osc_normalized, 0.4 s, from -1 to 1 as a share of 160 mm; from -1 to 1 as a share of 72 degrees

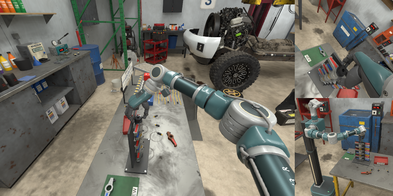R 599 39 1103, 0 1 -100, -29 96 1, 41, tips 15 19 124, 24 75 125, 6 74 125, -10 40 66, -21 39 59. Base. Camera 144 -3 1509, 84 0 -55, 0 -100 0

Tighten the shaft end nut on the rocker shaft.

[-0.005, 0.005, 0.004, 0.001, -0.001, 0.329, 0.14, 0.000, 0.000, 0.000, 0.000, 0.000, 0.000, 0.000, 0.000, 0.000, 0.000, 0.000, 0.000, 0.000, 0.000, 0.000, 0.000, 0.000, 0.000]
